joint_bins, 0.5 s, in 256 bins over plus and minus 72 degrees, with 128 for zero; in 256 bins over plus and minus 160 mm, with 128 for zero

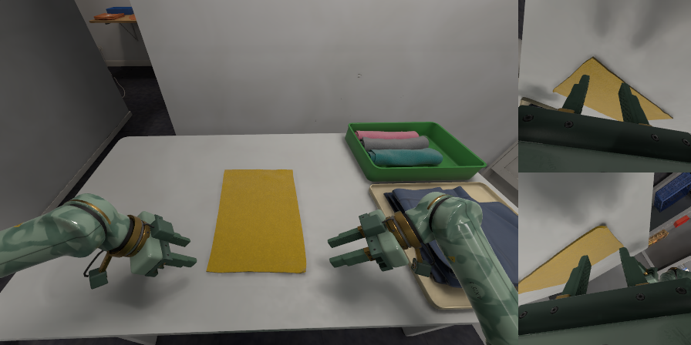R joints 14 33 -2 123 122 -114 4, 385 -169 83, -2 78 -63, -93 22 30, 44. L joints 50 64 -57 137 87 -74 26, 390 162 75, 18 -48 -86, 87 49 -9, 45. Torso joints 236. Base. Head 0 45. Camera 192 0 522, 71 0 -71, 0 -100 0

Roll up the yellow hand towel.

128 133 125 128 127 137 150 101 130 130 130 121 148 132 145 104 128 128 128 128 128 128
